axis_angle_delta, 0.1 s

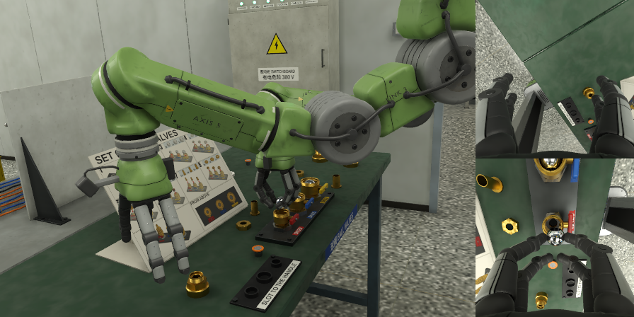R 424 -49 97, 0 1 -100, -100 0 0, 24, tips 19 -19 147, 18 21 147, -18 11 144, -18 -10 144. L 414 433 215, 0 0 -100, 86 -51 0, 126, tips 18 74 147, 18 -74 147, -18 -74 147, -18 74 147. Base. Camera -11 891 532, 48 -83 -29, -88 -48 -8

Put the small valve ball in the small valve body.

right position: 0.3 -0.8 -0.5; rotation: -0.92 -0.38 -0.07 0.4; gripper: 0.9; thumb: 0.0 0.7 -0.2; index: 0.0 -1.0 -0.3; middle: 0.0 -0.1 0.0; ring: 0.0 0.0 0.0
left position: 0.0 0.0 0.0
base: 0.0 0.0 0.0
